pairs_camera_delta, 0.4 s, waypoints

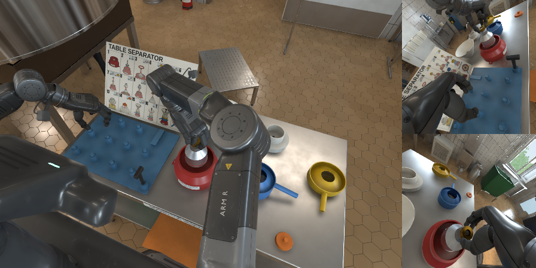R -18 20 760, -1 61 79, 74 53 -40, 27, tips 16 25 124, 24 66 126, 6 68 126, -10 43 56, -22 42 51. L -355 -33 797, -1 60 80, -92 30 -24, 42, tips 15 -18 125, 23 -75 126, 6 -75 125, -10 -40 66, -22 -39 59. Base. Camera 810, 1 -61 -79

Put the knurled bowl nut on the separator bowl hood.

R: position x=+0 y=+0 z=+0 rotation rx=+0.0 ry=-0.2 rz=-0.2 grip=-1 thumb thumb_x=+1 thumb_y=+0 thumb_z=+0 index index_x=+0 index_y=+1 index_z=+0 middle middle_x=+0 middle_y=+1 middle_z=+0 ring ring_x=+0 ring_y=+1 ring_z=+0 little little_x=+1 little_y=-1 little_z=+0 | L: position x=+0 y=+0 z=+0 rotation rx=+0.1 ry=+0.0 rz=+0.0 thumb thumb_x=+0 thumb_y=+0 thumb_z=-1 index index_x=+0 index_y=+0 index_z=+0 middle middle_x=+0 middle_y=+0 middle_z=+0 ring ring_x=+0 ring_y=+0 ring_z=+0 little little_x=+1 little_y=+0 little_z=-1 | base forward=+0 left=+0 turn_left=+0.0
